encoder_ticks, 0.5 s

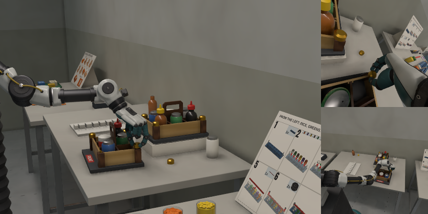R joints 30 38 54 9 -60 39, 493 -649 941, -1 -1 -100, 58 -81 1, 19, tips 14 29 124, 24 62 125, 6 63 125, -10 43 56, -22 41 51. Torso joints 457. Base. Camera -258 -1998 1431, 52 82 -23, 84 -54 -2
2389,2484,2660,2153,1369,2490,19,14,29,124,24,62,125,6,63,125,-10,43,56,-22,41,51,457,0,0,2048

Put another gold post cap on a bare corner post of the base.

2387,2485,2664,2154,1366,2491,26,14,24,124,24,67,125,6,68,125,-10,43,56,-21,41,51,457,0,0,2048
